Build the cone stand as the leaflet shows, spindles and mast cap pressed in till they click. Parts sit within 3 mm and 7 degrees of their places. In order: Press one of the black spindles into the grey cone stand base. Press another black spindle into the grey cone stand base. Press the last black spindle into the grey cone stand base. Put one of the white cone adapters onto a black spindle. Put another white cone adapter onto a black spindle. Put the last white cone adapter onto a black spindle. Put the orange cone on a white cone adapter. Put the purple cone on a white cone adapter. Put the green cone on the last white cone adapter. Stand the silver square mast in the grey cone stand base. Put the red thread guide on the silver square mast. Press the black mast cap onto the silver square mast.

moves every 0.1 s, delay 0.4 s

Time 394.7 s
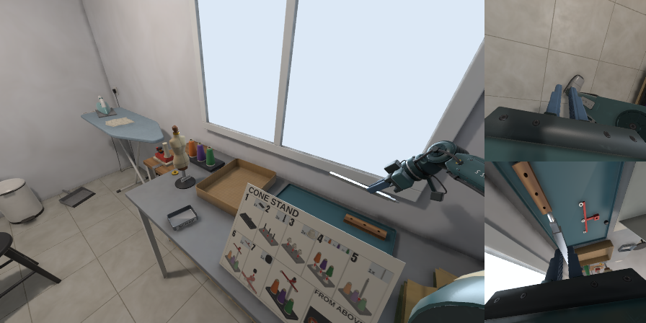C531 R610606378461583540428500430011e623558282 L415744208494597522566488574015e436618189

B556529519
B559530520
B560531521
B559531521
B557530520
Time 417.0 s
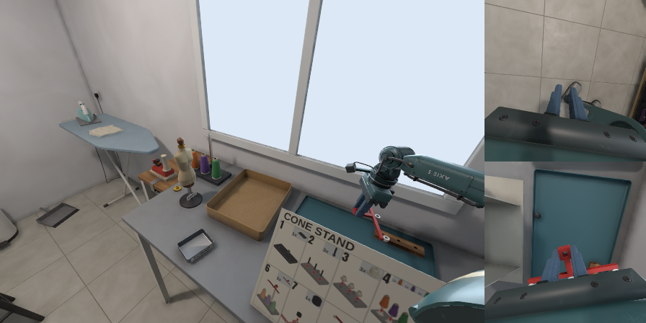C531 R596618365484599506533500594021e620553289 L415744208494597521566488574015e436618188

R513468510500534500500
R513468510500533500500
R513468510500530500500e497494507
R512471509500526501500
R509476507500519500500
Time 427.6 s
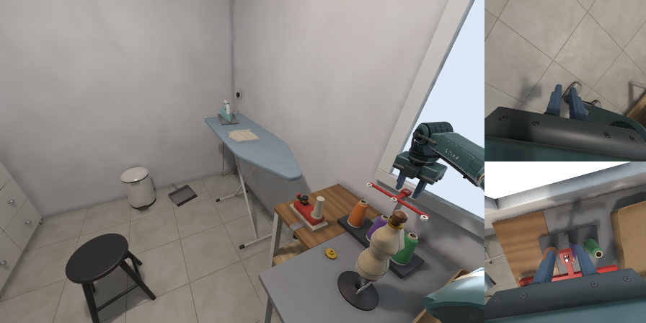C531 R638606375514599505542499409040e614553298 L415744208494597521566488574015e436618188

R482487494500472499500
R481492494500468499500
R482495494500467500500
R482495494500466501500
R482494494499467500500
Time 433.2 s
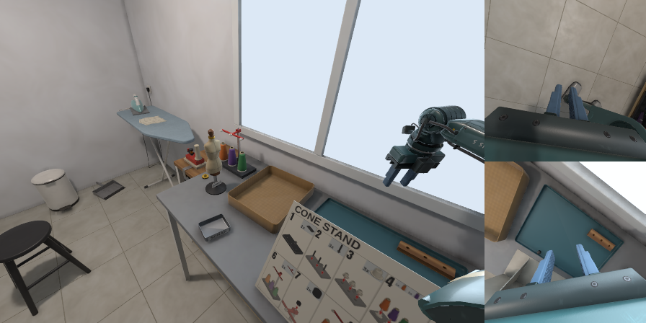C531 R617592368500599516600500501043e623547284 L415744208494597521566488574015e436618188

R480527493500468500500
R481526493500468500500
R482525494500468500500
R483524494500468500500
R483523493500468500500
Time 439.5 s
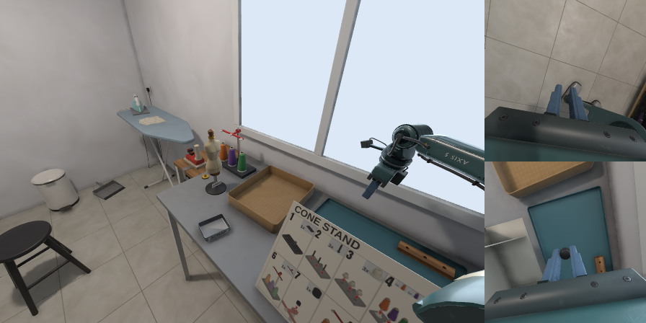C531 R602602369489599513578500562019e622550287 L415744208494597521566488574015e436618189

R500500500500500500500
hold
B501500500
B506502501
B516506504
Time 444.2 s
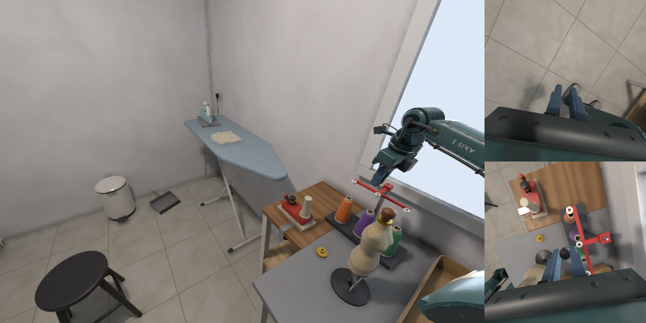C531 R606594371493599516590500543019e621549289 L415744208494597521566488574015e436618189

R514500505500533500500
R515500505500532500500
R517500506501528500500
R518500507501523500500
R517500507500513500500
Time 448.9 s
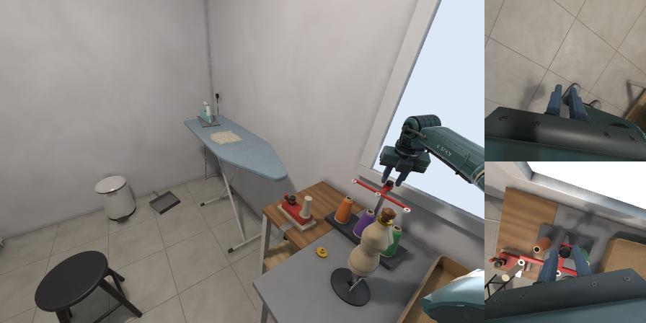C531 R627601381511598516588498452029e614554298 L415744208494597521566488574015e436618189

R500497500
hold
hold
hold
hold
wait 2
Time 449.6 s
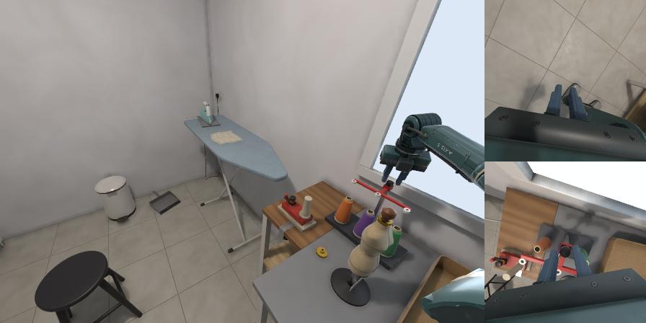C531 R627600382511598516588498452029e614554298 L415744208494597521566488574015e436618189

R500501499
hold
hold
hold
R501500501
R501499502500500500497
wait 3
R500501500500500500496
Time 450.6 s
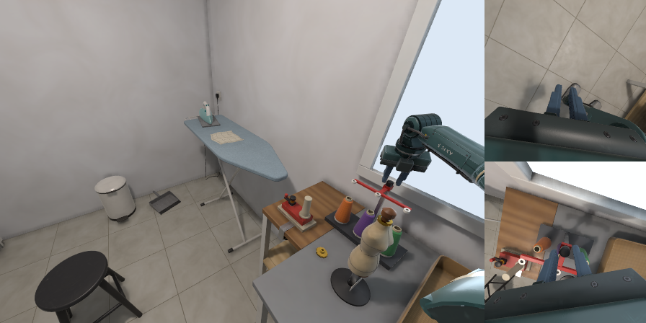C531 R627600381511598516588498452029e614554298 L415744208494597521566488574015e436618189

hold
R500500500500500500497
hold
R500500500500500500497
hold
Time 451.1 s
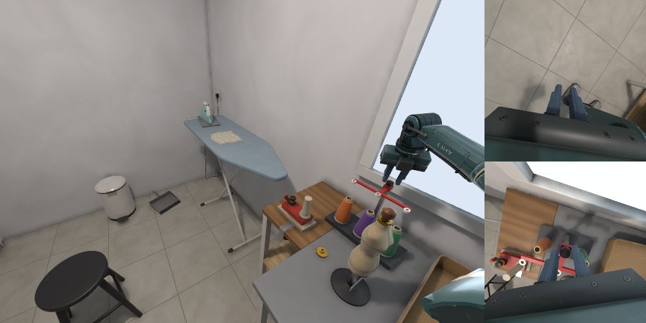C531 R627600382511598516588498452025e614554298 L415744208494597521566488574015e436618189

R500500500500500500497
hold
R500500501
R504501502500500500496
R507501504500500500509
R508501505
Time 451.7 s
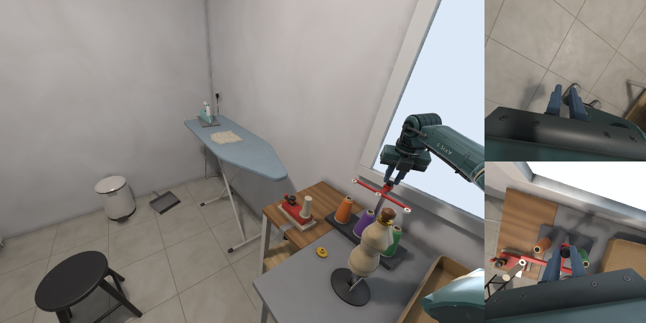C531 R627600382511598516588498452018e614554298 L415744208494597521566488574015e436618189

R508501504
hold
hold
hold
hold
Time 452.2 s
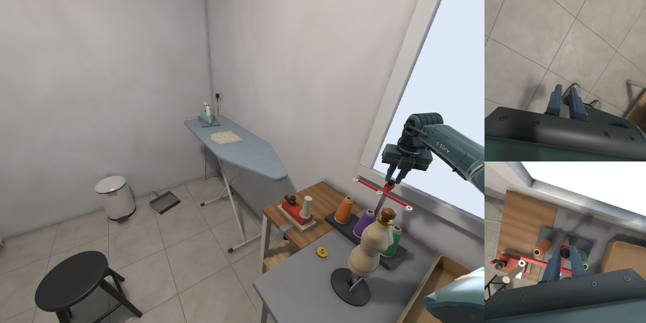C531 R629600383511598516588498452018e613554300 L415744208494597521566488574015e436618189

R499501499
R497501499
R497501498
R497501499
hold
R499501500
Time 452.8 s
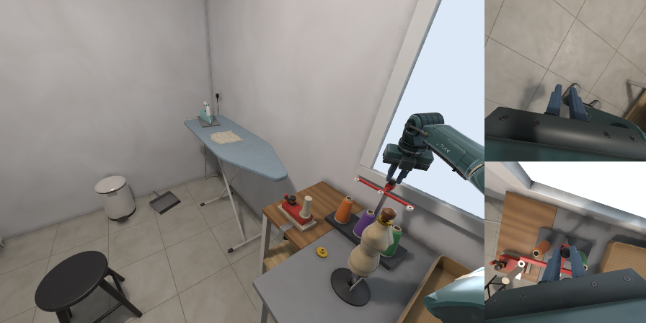C531 R630600383511598516588498452018e612554300 L415744208494597521566488574015e436618189

hold
hold
R500501500
R499501500
hold
R499501499
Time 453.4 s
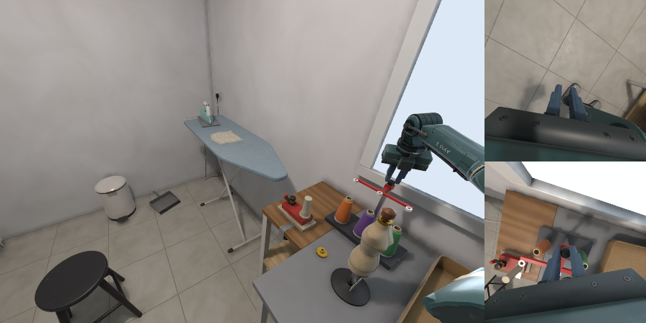C531 R629600383511598516588498452018e613554300 L415744208494597521566488574015e437618189

hold
R500501500
hold
R500501501500500500510
R500501501500500500508
hold
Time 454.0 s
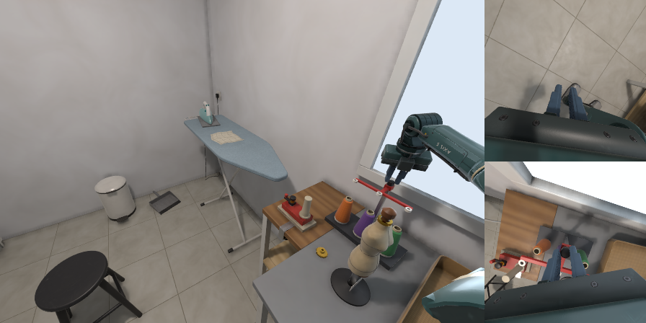C531 R628600383511598516588498452018e613554299 L415744208494597521566488574015e437618189

R500500500
R500500500500500500512
hold
hold
hold
hold
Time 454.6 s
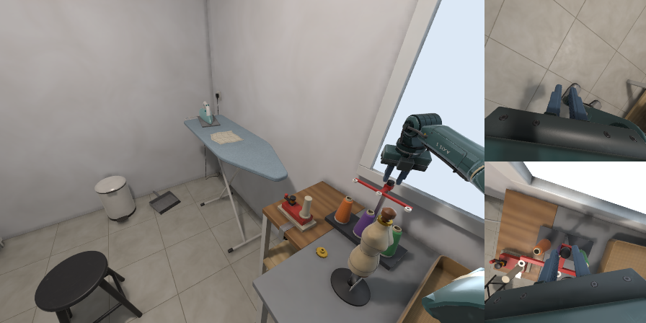C531 R628601383511598516588498452026e613554299 L415744208494597521566488574015e436618189

hold
R499490499
R497479498
R490467498502500499500
R481461498505500498500
R467464499508500496500
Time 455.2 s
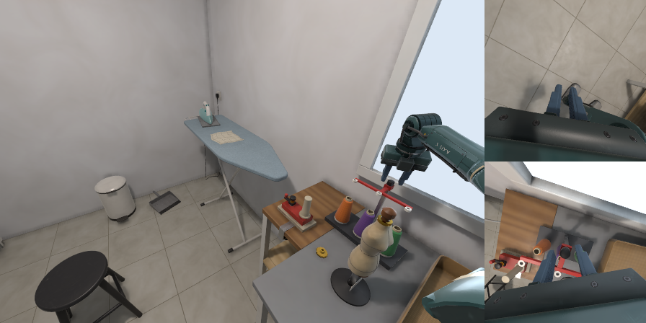C531 R628600383511598516588498452038e613554299 L415744208494597521566488574015e436618189

R457473500511500494500
R453485502511499494500
R458492502509500495500
R468496501506500497500
R479498501504500498500
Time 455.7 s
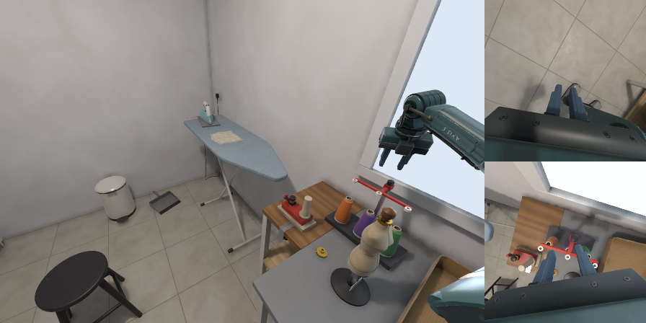C531 R618583382516596524588498452038e616550296 L415744208494597521566488574015e436618189

R490499501
R496500500
hold
hold
hold
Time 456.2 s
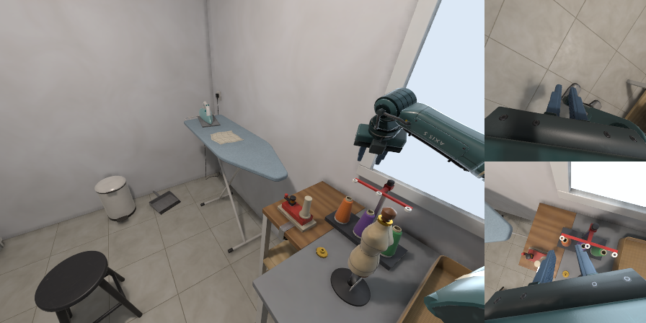C531 R601580382523590537587498451038e617551295 L415744208494597521566488574015e436618189

hold
hold
hold
hold
hold
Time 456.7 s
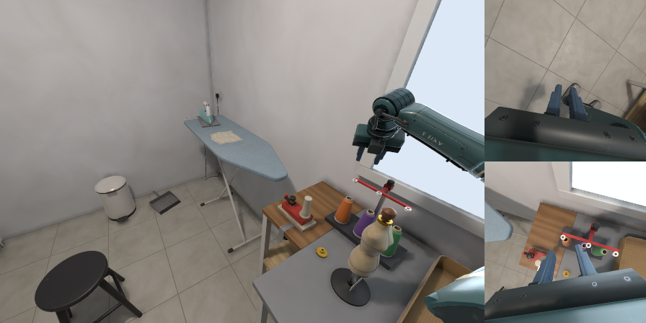C531 R601580382523590537587498451038e617551295 L415744208494597521566488574015e436618189

hold
hold
hold
hold
hold
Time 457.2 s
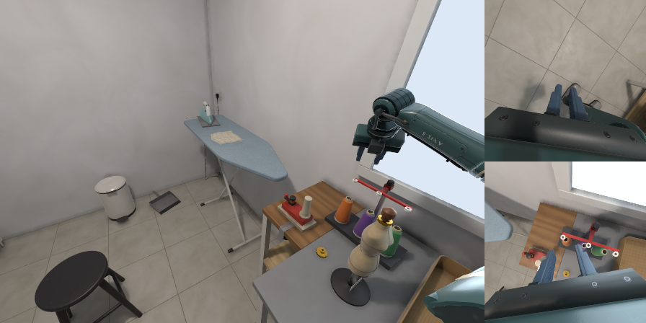C531 R601580382523590537587498451038e617551295 L415744208494597521566488574015e436618189

done
